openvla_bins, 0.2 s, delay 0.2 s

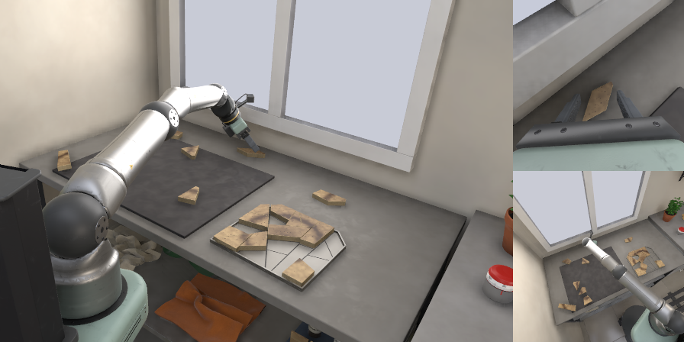R -17 -94 1566, 51 65 56, 33 46 -83, 67. Base. Camera 685, 6 -88 -46

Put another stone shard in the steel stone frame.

127 133 130 128 128 128 156 128 128 128
